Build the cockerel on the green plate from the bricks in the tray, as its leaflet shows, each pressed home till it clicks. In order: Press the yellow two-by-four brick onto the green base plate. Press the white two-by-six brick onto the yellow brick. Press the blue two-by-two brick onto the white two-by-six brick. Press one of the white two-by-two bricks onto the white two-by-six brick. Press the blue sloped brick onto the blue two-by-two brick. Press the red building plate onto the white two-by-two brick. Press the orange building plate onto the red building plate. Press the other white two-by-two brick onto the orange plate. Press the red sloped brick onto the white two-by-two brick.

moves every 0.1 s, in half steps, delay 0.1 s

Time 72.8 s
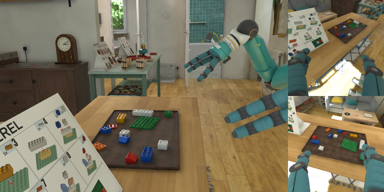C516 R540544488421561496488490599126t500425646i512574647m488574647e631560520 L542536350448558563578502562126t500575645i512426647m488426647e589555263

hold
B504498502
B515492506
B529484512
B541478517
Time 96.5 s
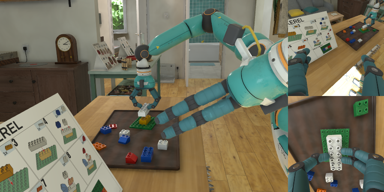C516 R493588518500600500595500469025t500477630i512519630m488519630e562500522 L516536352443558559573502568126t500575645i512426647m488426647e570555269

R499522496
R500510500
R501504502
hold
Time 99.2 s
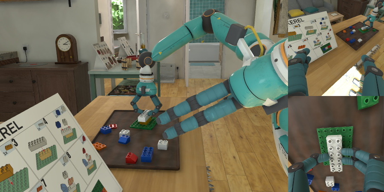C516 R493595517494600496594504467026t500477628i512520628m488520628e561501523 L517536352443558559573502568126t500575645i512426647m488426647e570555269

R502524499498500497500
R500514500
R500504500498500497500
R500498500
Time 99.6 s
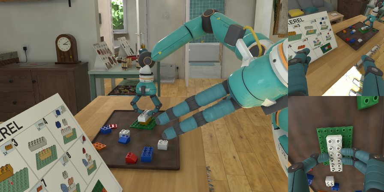C516 R493594517495600496594503467026t500477628i512519629m488520629e561500523 L516536352444558559573502568126t500575645i512426647m488426647e570555269

R500496500
hold
hold
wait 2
R498502501t500507497i500494498m500495498
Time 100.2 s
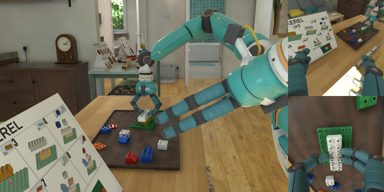C516 R493594518496600495594502467025t500477630i512519630m488519630e562500523 L516536352443558559573502568126t500575645i512426647m488426647e570554269

Rt500500499i500500501m500499500
Rt500498500i500502500m500502500
R500500500t500497500i500503500m500503500
Rt500496500i500505500m500505500
R500496500t500493500i500508500m500508500
R499482498m500507500
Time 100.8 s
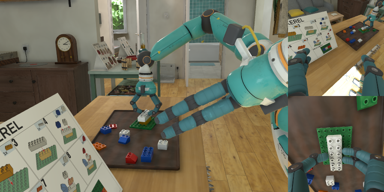C516 R493594518496600495594502467032t500474629i512523630m488523630e561500523 L516536352443558559573502568126t500575645i512426647m488426647e570555269

R494470495500502500500t500497500
R470470484500510500500
R444478471502518499500
R423488458503524498500
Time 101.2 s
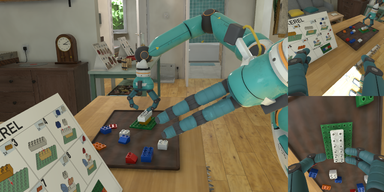C516 R489588515496600495592502462042t500469629i512528630m488529630e561500522 L516536352443558559573503568126t500575645i512426647m488426647e570554269

R412496449505528497500e427578492
R408504447505530497500
R406506448503530498500
R410516450503530498500
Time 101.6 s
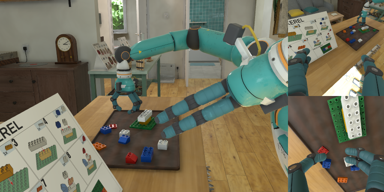C516 R470588505498600498583500444042t500469629i512528630m488529630e546516521 L516536352443558559573503568126t500575645i512426647m488426647e570554269

R415520451503528498500
R434524461503520498500
R457526476503512501500
R480520489503506501500
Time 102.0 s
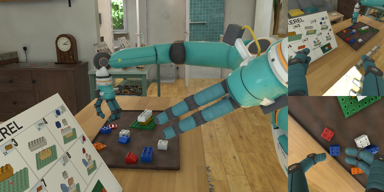C516 R454592496501600499571499430042t500469629i512528630m488529630e529529509 L516536352443558559573502568126t500575645i512426647m488426647e570554269

R493514497
hold
R501502502
hold
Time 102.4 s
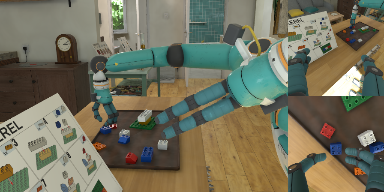C516 R453594495501600500570500429042t500469629i512528630m488529630e526531506 L516536352443558559573502568126t500575645i512426647m488426647e570554269

hold
R500518500
R500532500
R501516502
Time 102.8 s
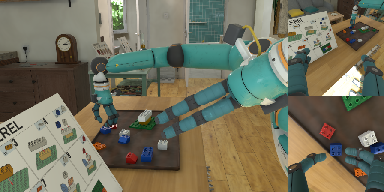C516 R453597495501600500570500429042t500469629i512528630m488529630e526531506 L516536352443558559573502568126t500575645i512426647m488426647e570554269

R501492502498502501500
R501500502
R501522502
R501526502
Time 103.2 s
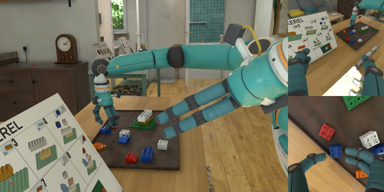C516 R453598495500600500569500428042t500469629i512528630m488529630e527532507 L516536352443558559573502568126t500575645i512426647m488426647e570554269

R501516502
hold
hold
hold
Rt500507500i500495500m500495500
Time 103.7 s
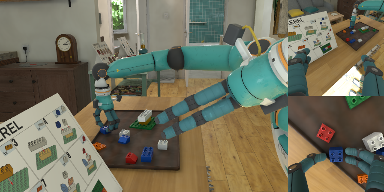C516 R453601496500600500569500428042t500469629i512528630m488529630e527534507 L516536352443558559573502568126t500575645i512426647m488426647e570554269

hold
Rm500495500
Ri500496500m500495500
Rt500501500i500496500m500495500
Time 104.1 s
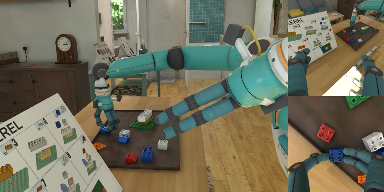C516 R453601496500600500569500428031t500476629i512524630m488524630e527534507 L516536352443558559573502568126t500575645i512426647m488426647e570554269

Rt500502500i500496500m500495500
Rt500500499i500499500m500498499
Rt500506497i500495498m500495497
Rt500511494i500491496m500491495
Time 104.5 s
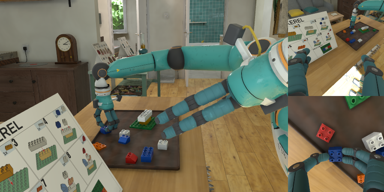C516 R453601495500600500569500428028t500476629i512521630m488521631e527534507 L516536352443558559573502568126t500575645i512426647m488426647e570554269

Rt500512494i500490495m500490495
R500492500t500513494i500489496m500488496
R503478501500498500500
R518464505500494500500t500514493
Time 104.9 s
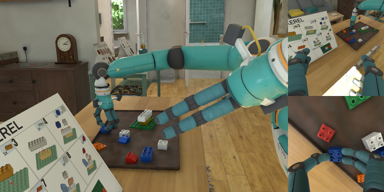C516 R453600496500600500570500428026t500477629i512520630m488520630e527533507 L516536352444558559573502568126t500575645i512426647m488426647e570555269

R543456517500486500500
R566456525500478500500
R579460530499472498500
R585464531499470498500
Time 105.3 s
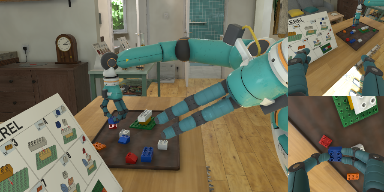C516 R464591499499600500578501437025t500477630i512520630m488520630e535526514 L516536352444558559573502568126t500575645i512426647m488426647e570555269

R589468534499468498500
R588474532499468498500
R585482531499470498500
R569494526499476498500
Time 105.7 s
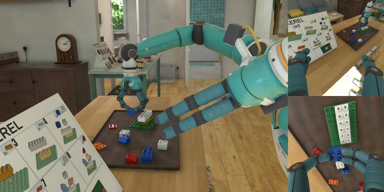C516 R482585506500600500590501457025t500477630i512520630m488519630e551511522 L516536352444558559573502568126t500575645i512426647m488426647e570555269

R545508515499484498500
R522516507499492498500
R507514503
R501508502
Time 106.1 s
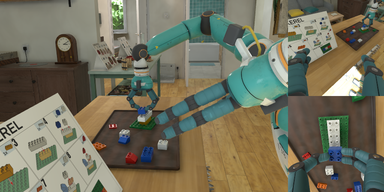C516 R491586509500600500594500467025t500477630i512519630m488519630e560502523 L516536352444558559573502568126t500575645i512426647m488426647e570555269

hold
hold
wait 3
R497504499504500512500
R497508499506498520500
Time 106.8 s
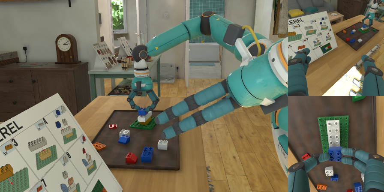C516 R491587509500600500594500467025t500477630i512519630m488519630e559502523 L516536352443558559573502568126t500575645i512426647m488426647e570554269

R500508500506498515500
R500506500502500506500
R500504500
hold
